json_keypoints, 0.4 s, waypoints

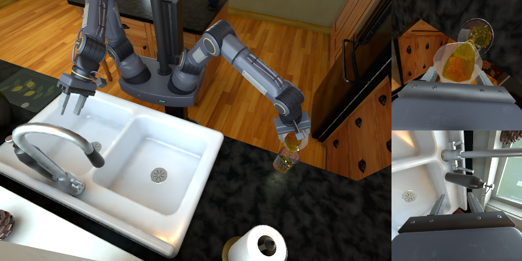R 577 -83 246, 70 -25 -67, 67 -11 74, 53. L 363 709 130, -14 43 -89, 22 -87 -45, 79. Camera 908 455 779, -57 -15 -81, -28 96 2
{"right": {"points": [493.3, -53.2, 326.5, 552.9, -79.0, 219.2, 601.3, -87.3, 272.7]}, "left": {"points": [379.4, 657.4, 237.4, 373.7, 665.7, 107.9, 352.3, 751.7, 152.3]}}

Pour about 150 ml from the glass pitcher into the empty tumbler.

{"right": {"points": [493.2, -53.4, 326.6, 552.6, -79.0, 219.1, 601.3, -87.5, 273.0]}, "left": {"points": [387.0, 657.6, 240.3, 373.6, 670.3, 113.6, 356.4, 747.7, 154.6]}}
